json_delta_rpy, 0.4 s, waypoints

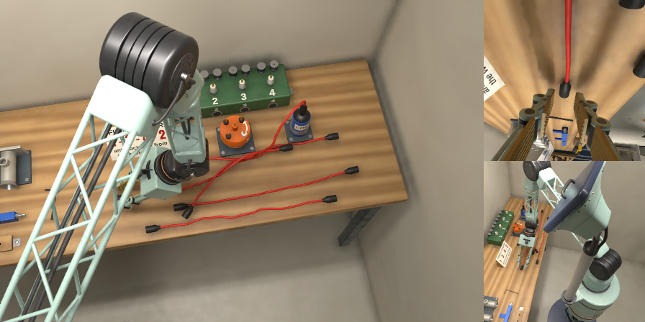R 421 372 46, -55 38 -74, -57 -82 0, 38. Base. Camera 405 -203 1438, 23 29 -93, 77 -64 0

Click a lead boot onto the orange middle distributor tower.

{"arm": {"position": {"x": -3.6, "y": 2.8, "z": -16.6}}, "base": {"forward": 0.0, "left": 0.1, "turn_left": 0.0}}
